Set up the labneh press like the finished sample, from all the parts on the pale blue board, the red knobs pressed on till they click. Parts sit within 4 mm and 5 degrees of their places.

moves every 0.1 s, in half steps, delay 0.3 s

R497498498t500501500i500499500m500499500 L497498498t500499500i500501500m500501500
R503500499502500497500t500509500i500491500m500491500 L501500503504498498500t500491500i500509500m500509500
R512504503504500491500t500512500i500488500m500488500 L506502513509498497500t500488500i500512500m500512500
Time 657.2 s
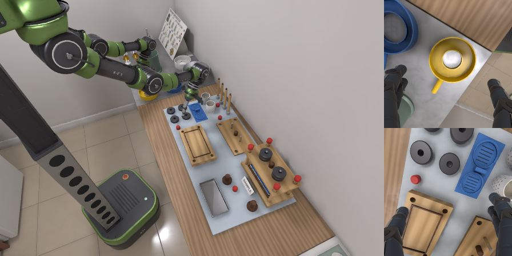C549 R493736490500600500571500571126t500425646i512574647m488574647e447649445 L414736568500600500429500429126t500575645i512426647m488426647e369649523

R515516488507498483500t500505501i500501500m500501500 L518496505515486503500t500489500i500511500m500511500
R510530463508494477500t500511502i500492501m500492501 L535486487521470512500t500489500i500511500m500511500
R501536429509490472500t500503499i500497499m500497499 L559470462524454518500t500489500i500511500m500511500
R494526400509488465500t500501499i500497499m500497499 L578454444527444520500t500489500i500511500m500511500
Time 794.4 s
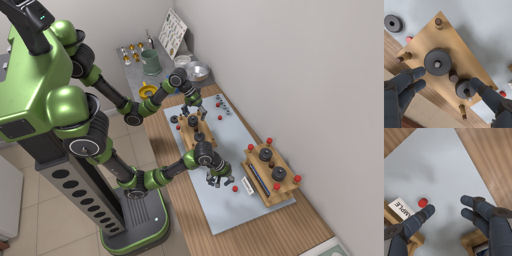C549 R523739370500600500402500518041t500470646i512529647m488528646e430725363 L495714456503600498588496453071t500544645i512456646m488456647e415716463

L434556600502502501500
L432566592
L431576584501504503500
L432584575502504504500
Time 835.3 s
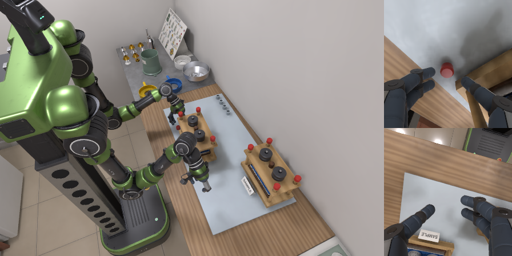C549 R499724361500600500434500576042t500470646i512529646m488529646e424726363 L470757480494599488590500457042t500530645i512471647m488471647e380726466

L498540499
L498544499t500495500i500506500m500506500
L497534501t500495500i500506500m500506500
L497520501t500495500i500506500m500506500
Lt500495500i500506500m500506500
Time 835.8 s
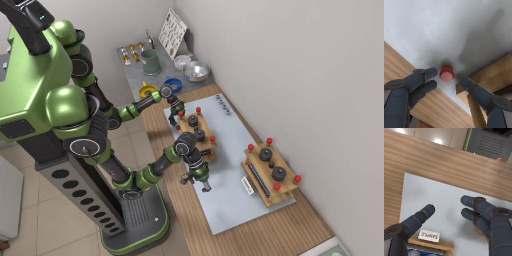C549 R499724361500600500434500576042t500470646i512529646m488529646e424726363 L470760480494599488590500457035t500527645i512475647m488475647e379726466

Lt500495500i500506500m500506500
Lt500498500i500506500m500503500
Lt500499500i500501500
Lt500495498i500503498m500504498
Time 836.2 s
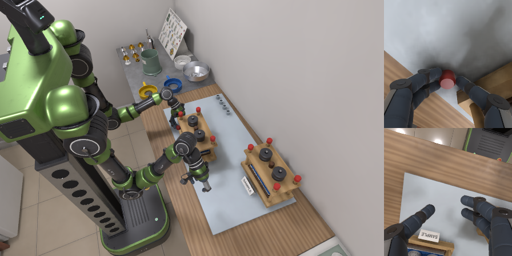C549 R499724361500600500434500576042t500470646i512529646m488529646e424726363 L470765481494599488590500457022t500521645i512482647m488482647e378726465

Lt500491497i500505497m500507497
L497496501t500489496i500508497m500509497
L491480503498498499500
L480458506498496499500i500507498
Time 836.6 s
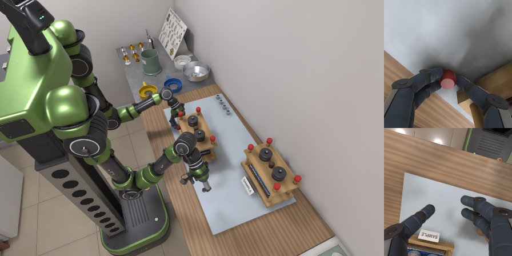C549 R499724361500600500434500576042t500470646i512529646m488529646e424726363 L470765481494599488590500457020t500520646i512484647m488483647e378726465

L455432511498494496500t500491497
L431410510498492496500
L421396496498494496500
L426388475497496498500
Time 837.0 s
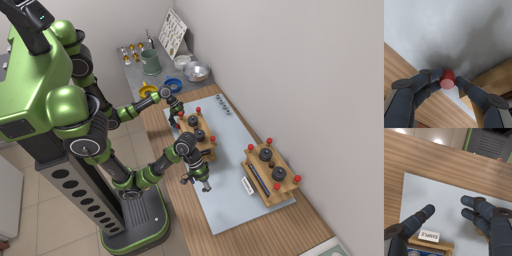C549 R499724361500600500434500576042t500470646i512529646m488529646e424726363 L468761481495599487591499458018t500519645i512484646m488483647e377726465

L451390444498502499500
L479396419498508499500
L508408400500514500500
L529418390500516500500
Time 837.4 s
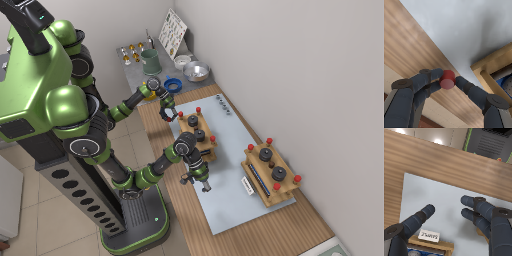C549 R499724361500600500434500576042t500470646i512529646m488529646e424726363 L457746481498599486592496461018t500519645i512484646m488483647e371726463

L547428385502518501500
L558436383502520501500
L567444384501522503500
L573450385501522503500
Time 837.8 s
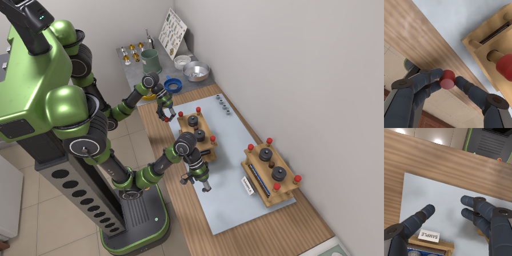C549 R499724361500600500434500576042t500470646i512529646m488529646e424726363 L458728463497599486589496455018t500519645i512484646m488483647e375726464

L576456388501524503500
L581460388502524501500
L585466389503526502500
L588474392503526502500
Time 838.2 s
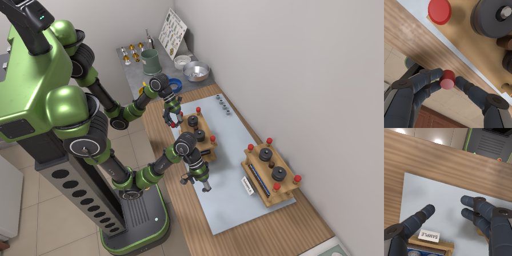C549 R499724361500600500434500576042t500470646i512529646m488529646e424726363 L470719444494599488583498444018t500519645i512484646m488483647e393724463

L585488400502528504500
L577504412502528504500
L555518438501522503500
L530526465499516502500
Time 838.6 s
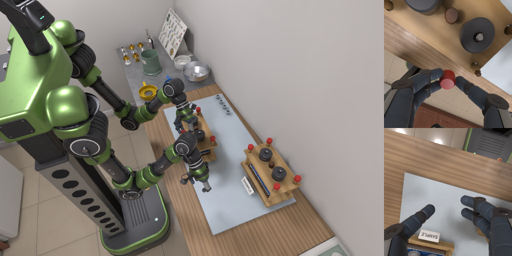C549 R499724361500600500434500576042t500470646i512529646m488529646e424726363 L483714427491599491574501433018t500519645i512484646m488483647e412717456

L512522489
hold
hold
R497498501 L497500501
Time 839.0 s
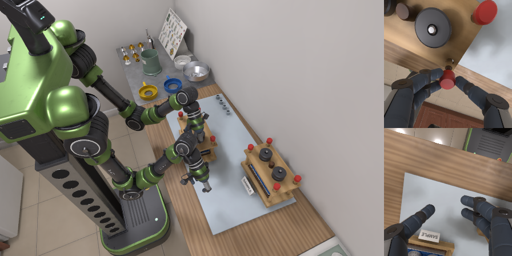C549 R500724361500600500434500576042t500470646i512529646m488529646e424726363 L494717415487599494564504423018t500519645i512484646m488483647e422711450

hold
hold
L498502503498500499500
L497508505497500498500
L496514507
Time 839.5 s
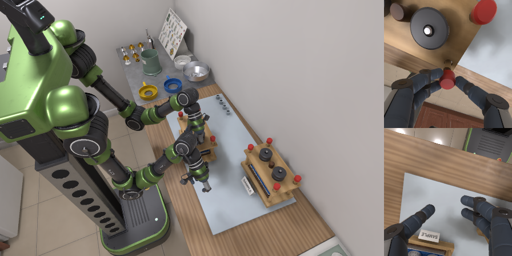C549 R499724361500600500434500576042t500470646i512529646m488529646e424726363 L494718415487599494563504423018t500519645i512484646m488483647e422711450

L497516505
L498518503
L499516502
L497512501
